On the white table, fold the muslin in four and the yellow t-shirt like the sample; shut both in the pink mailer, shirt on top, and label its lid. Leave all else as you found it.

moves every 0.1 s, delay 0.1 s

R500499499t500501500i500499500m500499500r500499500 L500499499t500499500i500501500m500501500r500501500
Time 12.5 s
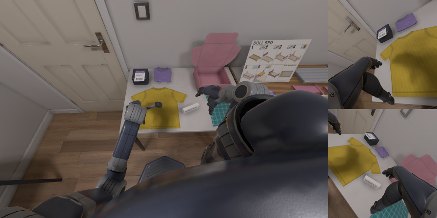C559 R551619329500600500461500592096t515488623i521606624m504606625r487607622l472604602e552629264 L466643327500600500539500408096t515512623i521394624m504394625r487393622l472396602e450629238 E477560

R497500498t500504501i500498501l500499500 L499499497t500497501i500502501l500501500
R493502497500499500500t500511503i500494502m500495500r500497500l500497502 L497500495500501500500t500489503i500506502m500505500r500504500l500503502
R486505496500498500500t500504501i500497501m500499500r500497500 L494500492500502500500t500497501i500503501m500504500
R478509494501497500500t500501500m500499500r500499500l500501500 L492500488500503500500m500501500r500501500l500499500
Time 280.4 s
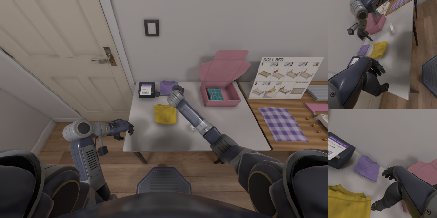C556 R518648375504597524517476596091t515494624i521600625m504600625r488600622l472600605e564620282 L450642305500600500423500436030t515476624i521431625m504430625r487431621l472428610e449629229 E500556

R489497475499497500500t500498500i500501500m500501500r500502500
R490498474498497500500
R489499474498496500500t500498500i500502500m500502500r500502500l500501499e501505489
R489499475498496500500
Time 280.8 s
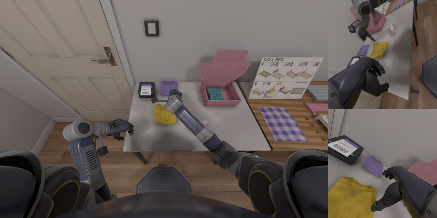C556 R513647365503598522512478597095t515492624i521601625m504601625r488602622l472601604e563624275 L450642305500600500423500436030t515476624i521431625m504430625r487431621l472428610e449630229 E500556

R490500475498497500500t500499500i500502500m500502500r500502500l500502499
R490501474498497500500
R490503474498497500500t500498500i500501500m500502500r500502500l499504498
R491504474498497500500
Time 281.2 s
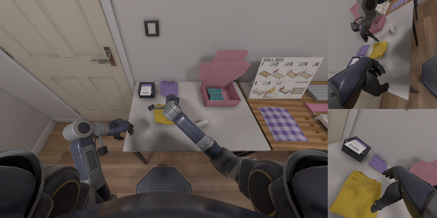C556 R508648354502598519506481598096t515490624i521603625m504603625r488604622l472602604e563626269 L450642305500600500423500436030t515476624i521431625m504430625r487431621l472428610e449630229 E500556

R491504475498497500500t501498499i500503499m500502500r500502500l500502499
R491505476498497500500m500502500
R492506478
R495504484499498500500t500499500
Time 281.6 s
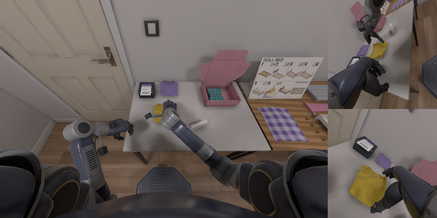C556 R504650343501599517502483599096t515488623i521606624m504606625r487606622l472604602e561629262 L450642305500600500423500436030t515476624i521431625m504430625r487431621l472428610e449630230 E500556

R496502489
hold
R500500498
hold
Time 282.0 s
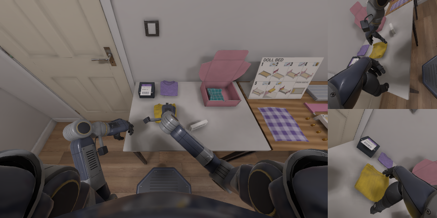C556 R502651340500599516501484599096t515488623i521606624m504606625r487606622l472604602e560630258 L450642305500600500423500436030t515476624i521431625m504430625r487431621l472428610e449630230 E500556

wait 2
Rr500499500
Ri501500500m501500500r500479500l500492504
Ri502500500r501447486l503464506
Rm502500500r502439456l507440486
Rr502461448l506448460
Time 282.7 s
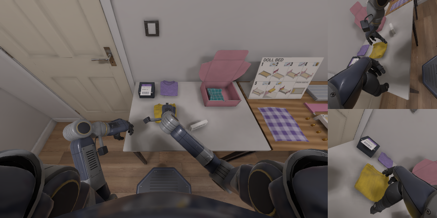C556 R502651340500599516501484599096t515488623i523606624m505606625r488565615l473578609e560630258 L450642305500600500423500436030t515476624i521431625m504430625r487431621l472428610e449630230 E500556

Rr502488462l506475455
Rr501499489l501496474
Rr500500498l500500492
Rr500500498l500500498
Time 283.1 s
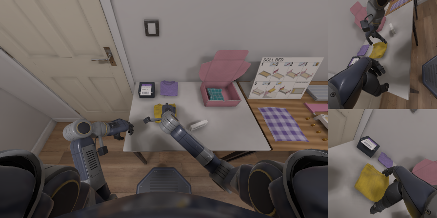C556 R502651340500599516501484599096t515488623i523606624m506606625r490540570l479539563e560630258 L450642305500600500423500436030t515476624i521431625m504430625r487431621l472428610e449630230 E500556

Rt500503501i500497501m500497500l500500498
R500500499
R500501498t500506501i500494501m500497500r500500499l500500498
R499502497t500504501i500498501m500499500r500500499l500500498
R499503497t500506501i500498500m500498500r500500497l500500497
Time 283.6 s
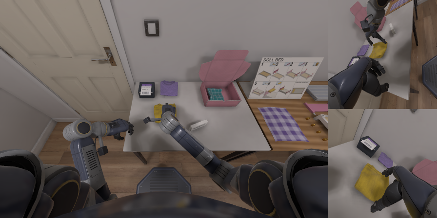C556 R502651339500599516501484599096t515491624i523602625m506603625r490540567l479539561e560630258 L450642305500600500423500436030t515476624i521431625m504430625r487431621l472428610e449630230 E500556

R499504496t500504500i500496500m500495500r500500499l500500499
R499505496t500504500i500493500m500492500
R499505496t500503499i501495498m500495500r500500501
R500505497t499504500m500495500
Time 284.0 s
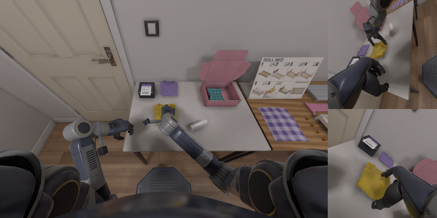C556 R502653338500599516501484599084t516498625i523595627m506598625r490540565l478539559e560630256 L450642305500600500423500436030t515476624i521431625m504430625r487431621l472428610e449630230 E500556

R500506497t499505500i500500499m500495500
R500506497t500506500i500495500m500495500
R500506498i500494500m500495500
R500506498t500504500m500495500
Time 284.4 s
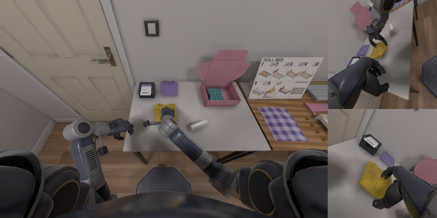C556 R501656337500599516501484599073t515503624i524591625m506591625r490540566l478539559e559630253 L450642305500600500423500436030t515476624i521431625m504430625r487431621l472428610e449630230 E500556

R500506498t500505500i500495500m500495500
R500506499i500495500m500492500
R500506499t500504500i500495500m500495500
R501506499t500507500i500495500m500495500
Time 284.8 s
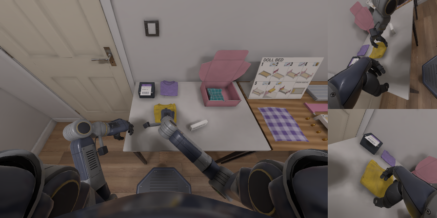C556 R501659337500599516501484599060t515509624i524583625m506585625r490540566l478539559e559630252 L450642305500600500423500436030t515476624i521431625m504430625r487431621l472428610e449630230 E500556

R501506500t500504500i500495500m500495500
R500506500t500504500i500495500m500495500
R500507499t500504500i500495500m500495500
R500507499t500504500i500496500m500496500
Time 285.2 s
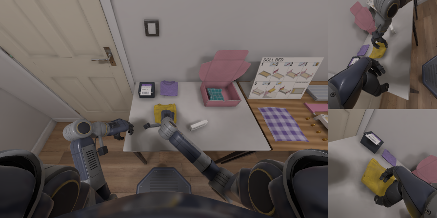C556 R501662337500599516501484599049t515514624i524577625m506578625r490540566l478539559e559631251 L450642305500600500423500436030t515476624i521431625m504430625r487431621l472428610e449630230 E500556

R500506499t500504500
R501506499t500501500
R501506499t500504500i500498500m500498500r500501499l501501499
R500506499t500501500i500499500m500499500r500500501l501500500
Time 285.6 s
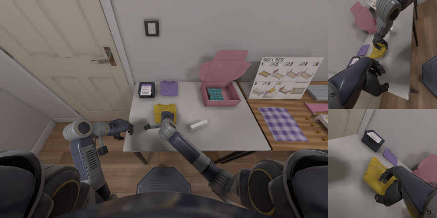C556 R501665337500599516501484599040t515518624i524573625m506574625r490540566l478539559e558631249 L450642305500600500423500436030t515476624i521431625m504430625r487431621l472428610e449630230 E500556

R500506499t500504500i500498500m500498500r500500499l500500499
R500506499t500501500i500501500m501500500r500500501l500500501
R500505499
R500504499t500499500m500501500
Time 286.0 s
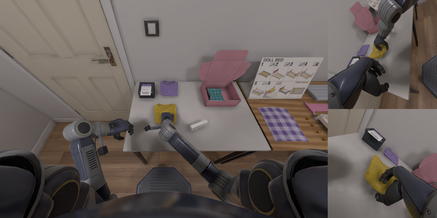C556 R501668337500599516501484599036t515521624i524572625m506572625r490540565l479539559e558631249 L450642305500600500423500436030t515476624i521431625m504430625r487431621l472428610e449630230 E500556

R501503499
hold
hold
hold
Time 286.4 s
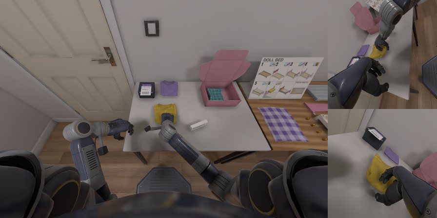C556 R501669337500599516501484599038t515520624i524573625m506573625r490540566l479539560e558631248 L450642305500600500423500436030t515476624i521431625m504430625r487431621l472428610e449630230 E500556

R500500499
R500502499
R500503500
R500503500
R500503500
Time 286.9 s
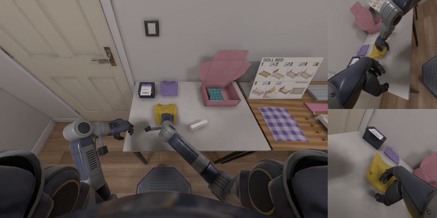C556 R501670337500599516501484599038t515520624i524573625m506573625r490540566l479539560e558631248 L450642305500600500423500436030t515476624i521431625m504430625r487431621l472428610e449630230 E500556

R500503500
R500504499
hold
R501503500499500500500
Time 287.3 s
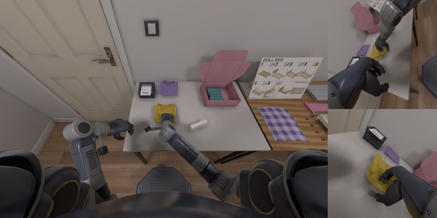C556 R501671338500599516501484599038t515520624i524573625m506573625r490540566l479539560e558631249 L450642305500600500423500436030t515476624i521431625m504430625r487431621l472428610e449630230 E500556

hold
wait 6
Rt500502500m500499500
Rt501507499i500497500m500497499r500500499l500500499
R501502501t501514497i499493499m500494498r500500497l500500497
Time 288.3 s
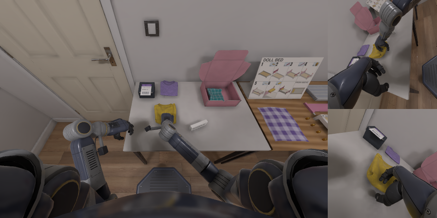C556 R501671338500599515501485599038t515520624i524573625m506573625r490540566l479539560e558631249 L450642305500600500423500436030t515476624i521431625m504430625r487431621l472428610e449630230 E500556

Rt502523494i499489498m500490497
R500501501t501519495i499490498m500491498r500500497l501500497
R500500500t501513496i499492498m500492498r500500497l501501498
R500501500t501508498i499493498m500493499l501501498
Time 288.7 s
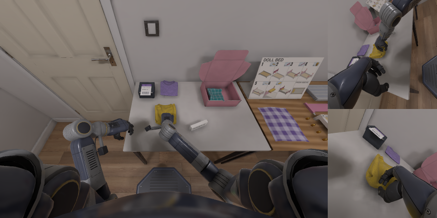C556 R501671338500599515501485599005t517542619i523563624m506562622r490540563l479539556e558631249 L450642305500600500423500436030t515476624i521431625m504430625r487431621l472428610e449630230 E500556

R500501501t500502500i500495499m500496500r500500497l500500498
R500502501m500497500l500500498
R501502501t499500501i500496500m500498500r500500497l500500498
R501502501m500498500l500501498
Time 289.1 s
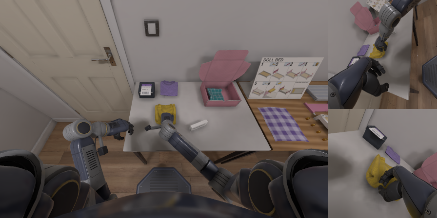C556 R501671339500599516501484599001t517544619i523560623m506559623r491540559l479540554e559631251 L450642305500600500423500436030t515476624i521431625m504430625r487431621l472428610e449630230 E500556

R501502501t499500501r499501498l500501498
R501503501t500504499i500496499m500497499
R501503501500500500500t500504499i500497500m500497500l500501499
R501502501t501510497i500494499m500495499r500502499
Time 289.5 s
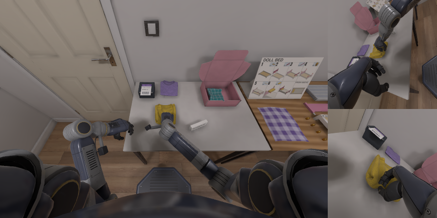C556 R501672340500599516501484599000t516542621i523557623m506557623r490541557l478541552e559631251 L450642305500600500423500436030t515476624i521431625m504430625r487431621l472428610e449630230 E500556

R501503501t501513495i499493498m499494498
R500503502t501518493i499491497m499492497
hold
R501503501t502519492i499490497m500492497
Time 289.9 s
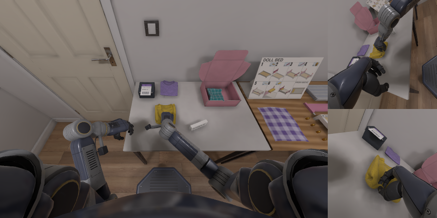C556 R501671341500599516501484599000t516542622i523557624m505555623r490543556l478542551e559631252 L450642305500600500423500436030t515476624i521431625m504430625r487431621l472428610e449630230 E500556

R501503501t502519491i498489496m500491496
R501503502t502520491
Ri498489496
R501503501
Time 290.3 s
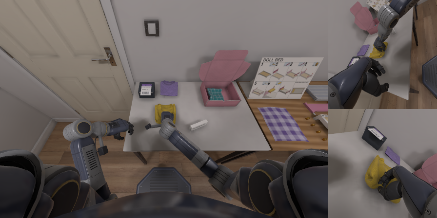C556 R501671341500599516501484599000t517542622i523556624m506554623r490543556l478542551e559630253 L450642305500600500423500436030t515476624i521431625m504430625r487431621l472428610e449630230 E500556

Ri498488496m499491496
hold
Rt502521490m500491496
Rt502522490
Rm500491496
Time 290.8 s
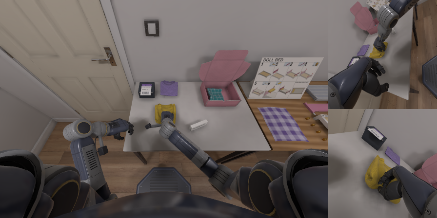C556 R501671342500599516501484599000t517542622i523556624m505553623r490543556l478542551e559630254 L450642305500600500423500436030t515476624i521431625m504430625r487431621l472428610e449630230 E500556

hold
R501503499t501519492i498490496m499493496r500501499
R501501499t500516494i498491497m500494497
R501499500t500514495i499492498m500495498
R501496500499500500500t500512495m500496498
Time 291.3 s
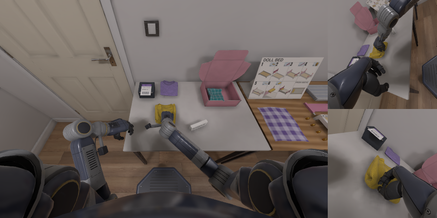C556 R501671341500599516501484599000t517542623i523556625m506553624r490543556l478542551e559630253 L450642305500600500423500436030t515476624i521431625m504430625r487431621l472428610e449630230 E500556

R501492501498500500500t500512495
R501487502t500512496i499493497
R500484502499500499500t500511496
R500484502498500500500m499496498
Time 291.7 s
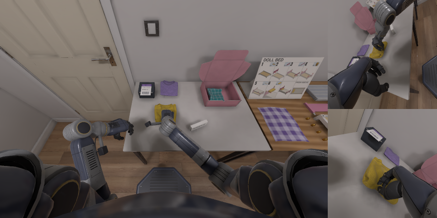C556 R501667342500599514501486599000t517542623i524555625m506553624r490543556l478542551e560630255 L450642305500600500423500436030t515476624i521431625m504430625r487431621l472428610e449630230 E500556

R501483504i498494498
R501483505498500500500t500510496
R500483506m500496499
R501484506498500500500
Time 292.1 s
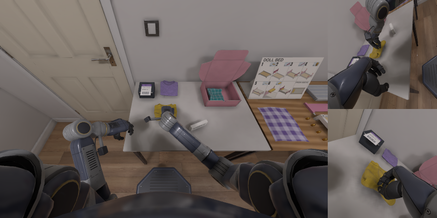C556 R501660344500599511501489599000t516542623i523555625m505553624r490543556l478542551e560629261 L450642305500600500423500436030t515476624i521431625m504430625r487431621l472428610e449630230 E500556

R501484506t500509497
R500484507499500500500
R500485508498500500500
R501485508t500510496
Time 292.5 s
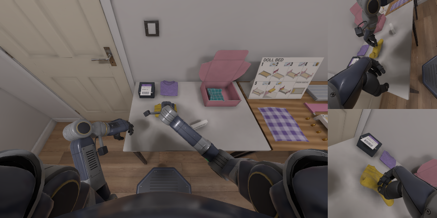C556 R501653347500600509501491600000t516542623i523555625m506553624r490543556l478542551e561627268 L450642305500600500423500436030t515476624i521431625m504430625r487431621l472428610e449630230 E500556

R501485508499500500500
R500485509499500500500
R500486510498500500500
R500486510
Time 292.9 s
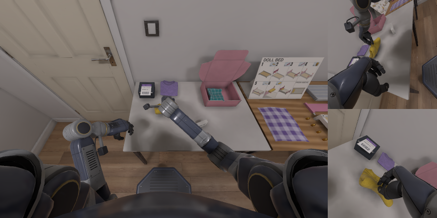C556 R501647351500600506501494600000t516542623i523555625m506553624r490543556l478542551e560624275 L450642305500600500423500436030t515476624i521431625m504430625r487431621l472428610e449630230 E500556

R501486510499500500500
R501486509499500500500e501490517
R500485508499500500500
R500485507499500500500
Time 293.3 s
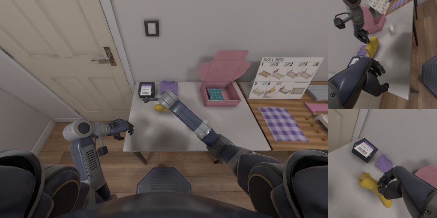C556 R502641356500600504501496600000t516542623i523555625m506553624r490543556l478542551e560621282 L450642305500600500423500436030t515476624i521431625m504430625r487431621l472428610e449630229 E500556

R500485505498500500500
R501484505
R501483505499500500500
R501483505
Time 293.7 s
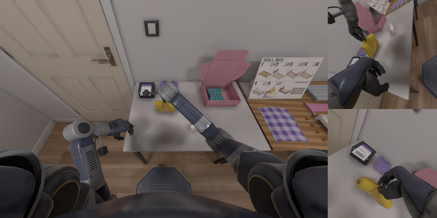C556 R502635358500600502501498600000t516542623i523555625m506553624r490543556l478542551e560617288 L450642305500600500423500436030t515476624i521431625m504430625r487431621l472428610e449629229 E500556

R500484504499500500500
R500484503
R500486502499500500500
R500488501499500500500
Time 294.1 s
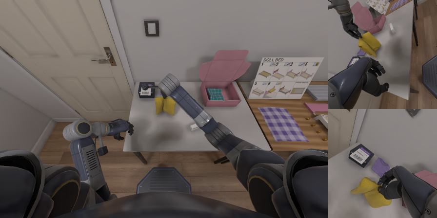C556 R502628360500600501501499600000t516542623i523555625m506553624r490543556l478542551e558614292 L450642305500600500423500436030t515476624i521431625m504430625r487431621l472428610e449629229 E500556

R501491500
R501493500
hold
R500498499
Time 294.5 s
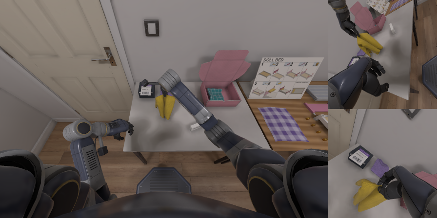C556 R502624361500600500501500600000t516542623i523555625m506553624r490543556l478542551e558612295 L450642305500600500423500436030t515476624i521431625m504430625r487431621l472428610e449629229 E500556

hold
hold
hold
hold
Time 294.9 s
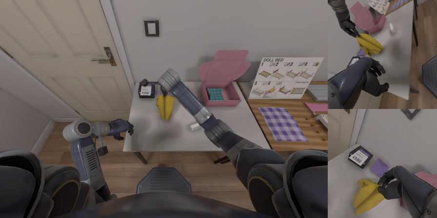C556 R502624361500600500501500600000t516542623i523555625m506553624r490543556l478542551e558611295 L450642305500600500423500436030t515476624i521431625m504430625r487431621l472428610e449629229 E500556

hold
hold
hold
hold
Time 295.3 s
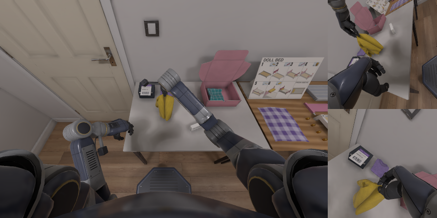C556 R502624361500600500501500600000t516542623i523555625m506553624r490543556l478542551e558611295 L450642305500600500423500436030t515476624i521431625m504430625r487431621l472428610e449629229 E500556

hold
hold
hold
hold
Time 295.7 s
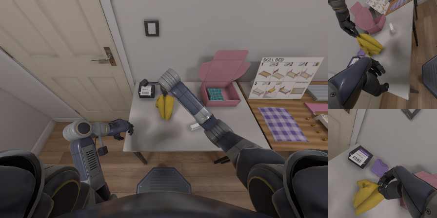C556 R502624361500600500501500600000t516542623i523555625m506553624r490543556l478542551e558611295 L450642305500600500423500436030t515476624i521431625m504430625r487431621l472428610e449629229 E500556

hold
hold
hold
hold
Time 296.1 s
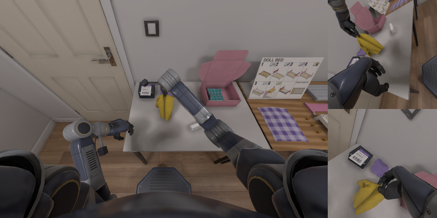C556 R502624361500600500501500600000t516542623i523555625m506553624r490543556l478542551e558611295 L450642305500600500423500436030t515476624i521431625m504430625r487431621l472428610e449629229 E500556

hold
hold
hold
hold
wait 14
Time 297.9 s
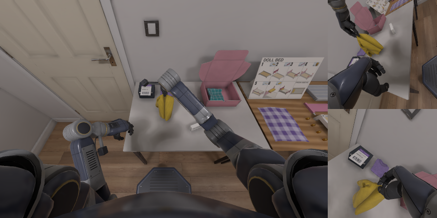C556 R502624361500600500501500600000t516542623i523555625m506553624r490543556l478542551e558611295 L450642305500600500423500436030t515476624i521431625m504430625r487431621l472428610e449629229 E500556

hold
hold
hold
hold
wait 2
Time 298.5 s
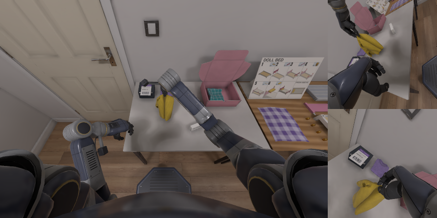C556 R502624361500600500501500600000t516542623i523555625m506553624r490543556l478542551e558611295 L450642305500600500423500436030t515476624i521431625m504430625r487431621l472428610e449629229 E500556

hold
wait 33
R499499499500499500500t501509497
R498499498500498500500t501508497m500497498
R497499498500496500500t501507498i499495499
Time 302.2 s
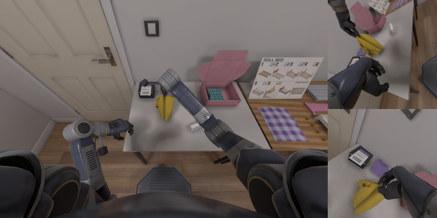C556 R501624361500600500500500600000t516542623i523555625m506553624r490543556l478542551e558611295 L450642305500600500423500436030t515476624i521431625m504430625r487431621l472428610e449629229 E500556

R495498498500494500500m500497499
R493497498500492500500t500506498i499496498m500497499
R492497497500491501500i499495498
R490496497500489501500
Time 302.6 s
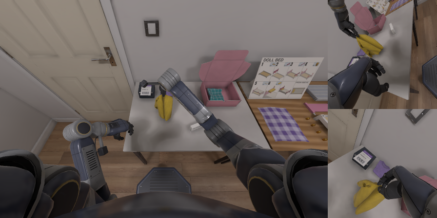C556 R499624360501600500492500600000t516542623i523555626m506553625r490543556l478542551e558611295 L450642305500600500423500436030t515476624i521431625m504430625r487431621l472428610e449629229 E500556

R488496496500487500500
R487496496500485500500
R487496496500485501500e503495505
R488496496500486501500
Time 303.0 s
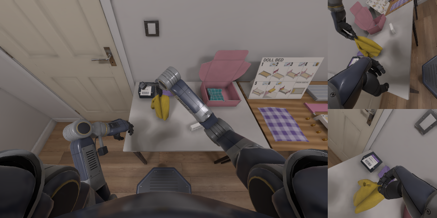C556 R494623359500600499473501596000t516542623i523555625m506553625r490543556l478542551e558610296 L450642305500600500423500436030t515476624i521431625m504430625r487431621l472428610e449629229 E500556

R488497496500486500500
R487497495500485500500
R486497495501485501500
R487498495501486501500
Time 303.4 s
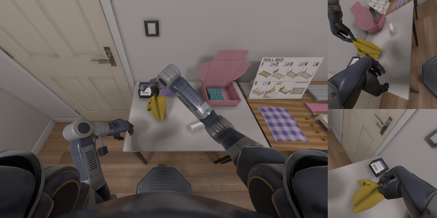C556 R488621358500600499452501588000t516542623i523555625m506553625r490543556l478542551e558608298 L450642305500600500423500436030t515476624i521431625m504430625r487431621l472428610e449629229 E500556

R487498495500486500500
R487498495500485500500
R487498496500485501500
R487499495500486501500
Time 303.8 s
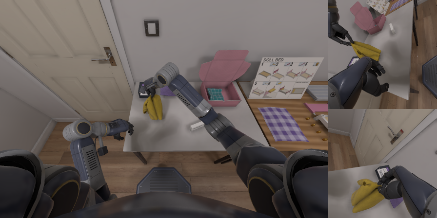C556 R482621356500600500434500575000t516542623i523555625m506553625r490543556l478542551e557607300 L450642305500600500423500436030t515476624i521431625m504430625r487431621l472428610e449629229 E500556

R485499494500486500500
R483499493500486500500
R483499493500486500500
R483500492500485500500
